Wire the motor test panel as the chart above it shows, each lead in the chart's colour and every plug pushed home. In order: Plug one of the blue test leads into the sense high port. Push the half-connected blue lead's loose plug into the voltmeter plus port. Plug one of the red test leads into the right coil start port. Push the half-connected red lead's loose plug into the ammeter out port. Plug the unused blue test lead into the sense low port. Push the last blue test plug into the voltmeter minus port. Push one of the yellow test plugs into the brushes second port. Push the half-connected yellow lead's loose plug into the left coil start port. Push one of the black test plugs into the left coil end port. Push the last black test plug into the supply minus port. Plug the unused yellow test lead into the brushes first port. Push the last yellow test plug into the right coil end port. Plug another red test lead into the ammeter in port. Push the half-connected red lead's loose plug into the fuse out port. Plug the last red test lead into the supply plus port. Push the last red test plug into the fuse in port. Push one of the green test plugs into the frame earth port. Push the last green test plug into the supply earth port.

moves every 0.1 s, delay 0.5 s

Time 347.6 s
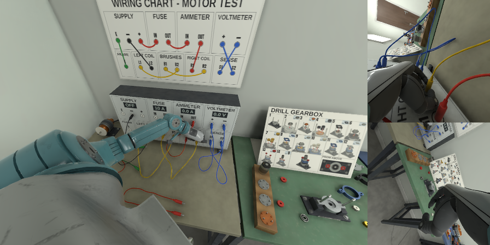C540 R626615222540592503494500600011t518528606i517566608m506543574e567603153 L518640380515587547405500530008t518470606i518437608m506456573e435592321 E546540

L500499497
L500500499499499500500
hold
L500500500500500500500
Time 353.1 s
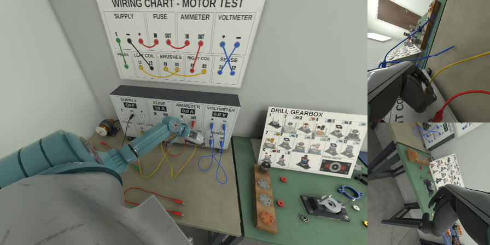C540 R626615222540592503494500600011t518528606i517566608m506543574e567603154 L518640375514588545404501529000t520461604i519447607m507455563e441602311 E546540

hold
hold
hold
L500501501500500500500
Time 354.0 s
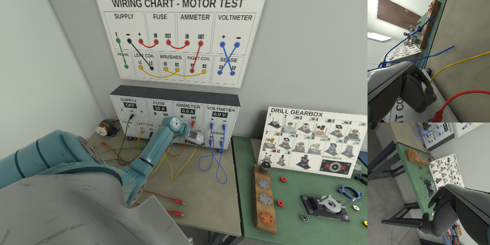C540 R626615222540592503494500600011t518528606i517566608m506543574e567603154 L518640375514588545404501529000t519461604i519447607m507455563e455609302 E546540

hold
hold
hold
Lt502478485i505522482m500500501
Lt500489493i502510491m500501504
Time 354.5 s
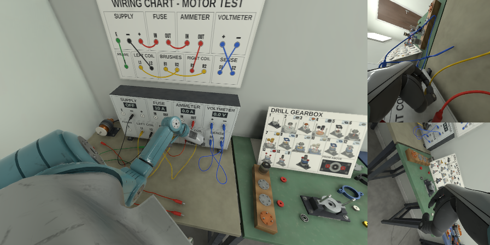C540 R626615222540592503494500600011t518528606i517566608m506543574e567603153 L518640374514588545404501528000t519461605i519447608m507455563e455609302 E546540

Lt499503500i500495498m500501505
Lt498510502i498488500m500502508
Lt498512503i498487501m500501508
Li498491501m500500506
Lt499503500i499498500
Lt500500499
Li500501500
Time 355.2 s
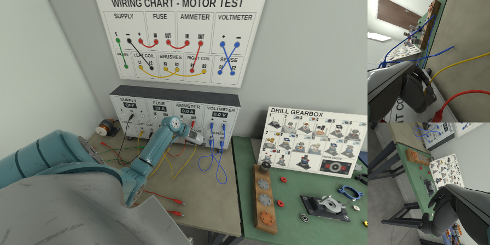C540 R626615222540592503494500600011t518528606i517566608m506543574e567603153 L518640374514588545404501528000t518465605i519442606m507457568e455609302 E546540

L499498499t500499500
L498494493
L496488483502499500500
L494483469503500500500
L492482457504502499500
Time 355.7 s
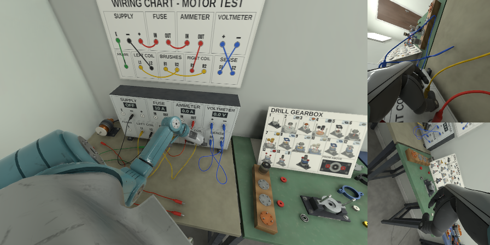C540 R626615222540592503494500600011t518528606i517566608m506543574e567603153 L518640374514588545404501529012t517472606i517434608m507457574e455609302 E546540

L490485449504504499500e480508460
L488491444502507499500
L487497442501509499500e463497465
L485501441500511500500e458492467
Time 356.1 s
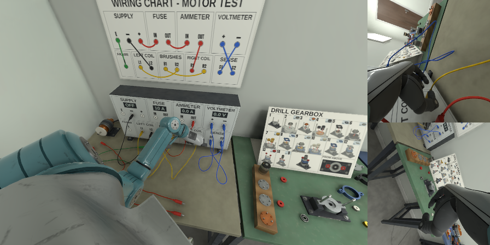C540 R626615222540592503494500600011t518528606i517566608m506543574e567603153 L516635367514587547404500528011t517472606i517434608m507457574e452610296 E546540

L484503443499513500500
L485503450499516500500
L485504459500520500500
L484506469500525500500e471485502
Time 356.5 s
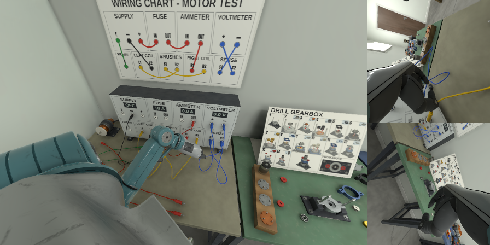C540 R626615222539592503494500600011t518528606i517566608m506543574e567603153 L511631344519585550407500536011t517472606i517434608m507457574e440612280 E546540

L483507476499529500500e475486515
L483507480499531500500e479486523
L483506482500532500500e483487525
L483506482500532500500e487488525
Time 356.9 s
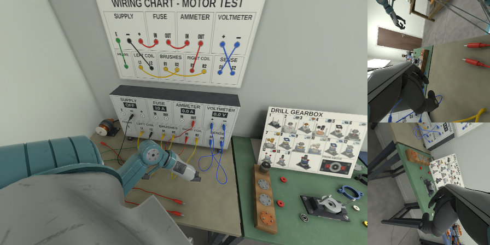C540 R626615222539592503494500600011t518528606i517566608m506543574e567603153 L505632322530585544418499557011t517472606i517434608m507457574e425607269 E546540

L483506482499532501500e490489525
L484507482499531501500
L484507482500531500500
L484508482500530500500
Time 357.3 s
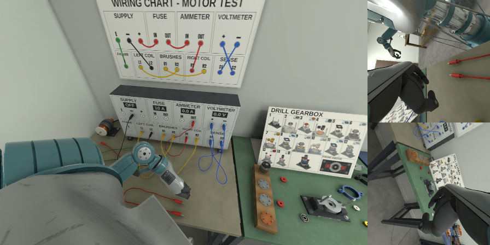C540 R626615222540592503494500600011t518528606i517566608m506543574e567603153 L499634312546585527450499587011t517472606i517434608m507457574e415601276 E546540

L487511484500526500500
L493517488500520501500
L499519492500513501500
L503517495
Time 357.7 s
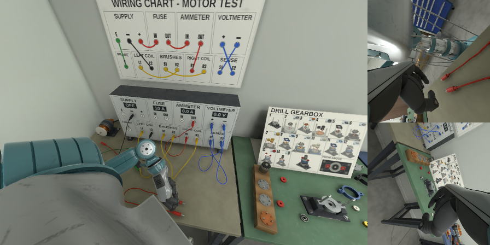C540 R626615222540592503494500600011t518528606i517566608m506543574e567603153 L492637303553585503494500600011t517472606i517434608m507457574e412596287 E546540

L503513498500501500500
hold
L501501500500500500500
hold
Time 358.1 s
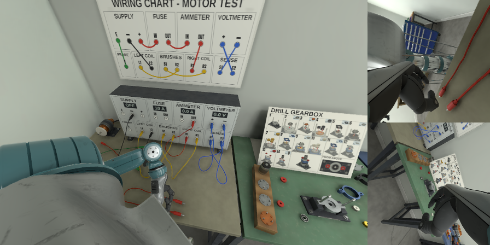C540 R626615222540592503494500600011t518528606i517566608m506543574e567603153 L489644297551585487525500597011t517472606i517434608m507457574e413596293 E546540

L500500500
hold
hold
hold
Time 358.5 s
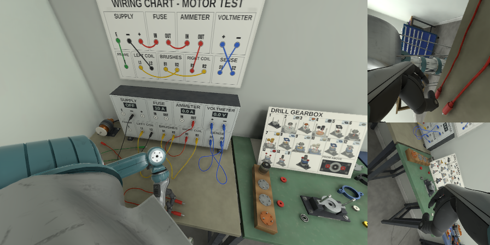C540 R626615222540592503494500600011t518528606i517566608m506543574e567603153 L490647297551585486526500597011t517472606i517434608m507457574e415597293 E546540

L500508499
L500516498e504506494
L501518498
L501516499
L501512499
L502507499
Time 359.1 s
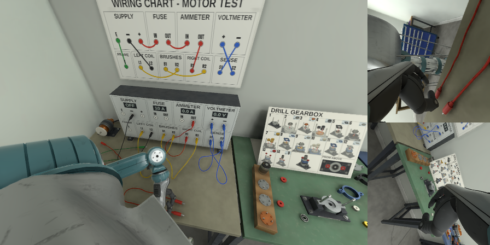C540 R626615222540592503494500600011t518528606i517566608m506543574e567603153 L489648296551585486526500597011t517472606i517434608m507457574e415597292 E546540

L505503499
L507501498
L509501498
L509501498
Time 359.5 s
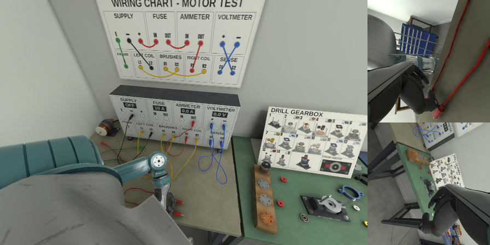C540 R626615222540592503494500600011t518528606i517566608m506543574e567603153 L490655296551585486526500597011t517472606i517434608m507457574e417599290 E546540

L506502498
L503503499
hold
L501502500i500500501
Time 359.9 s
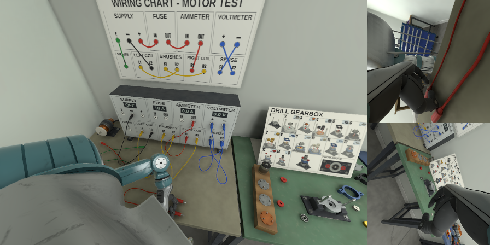C540 R626615222540592503494500600011t518528606i517566608m506543574e567603153 L493656295551585486526500597011t517472606i517434608m507457574e419600291 E546540

Lt501501501
Li500500502
hold
hold
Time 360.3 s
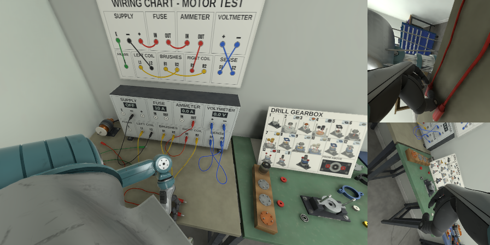C540 R626615222540592503494500600011t518528606i517566608m506543574e567603153 L494656295551585486526500597011t517471606i518435607m507457574e420601291 E546540

Li500499502
Lt501498500i500502501
Lt500495501i500504501
Lt500495500i500505500
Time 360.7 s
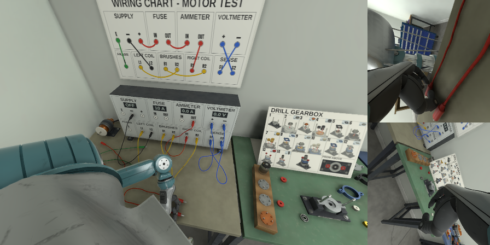C540 R626615222540592503494500600011t518528606i517566608m506543574e567603153 L494656295551585486526500597010t517471606i518435607m507457574e420601291 E546540

Li500505500
Li500504501
Lt500498500i500504501
Lt501501500i500501500
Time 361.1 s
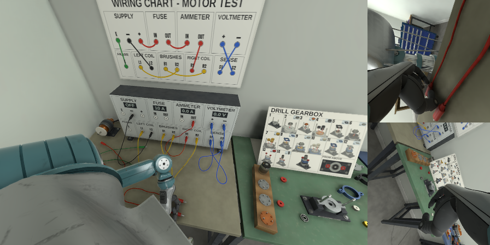C540 R626615222540592503494500600011t518528606i517566608m506543574e567603153 L494656295551585486526500597008t517470606i518437607m507457574e420601291 E546540

Lt501497498i501504498m500500498
Lt501493496i501507496m500500497
Lt501492496i501508496m500500497
Lt502491496i502509496m500500497
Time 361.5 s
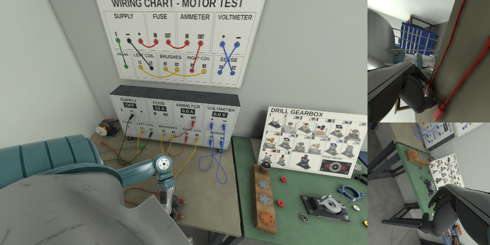C540 R626615222540592503494500600011t518528606i517566608m506543574e567603153 L494656294551585486526500597002t517466606i518441607m507457574e420601291 E546540

L500499501m500500497
L499494501t501491496i502510496m500500497
L498484501t500490496m500500497
L497474502500499499500t500493497i500507497m500500497
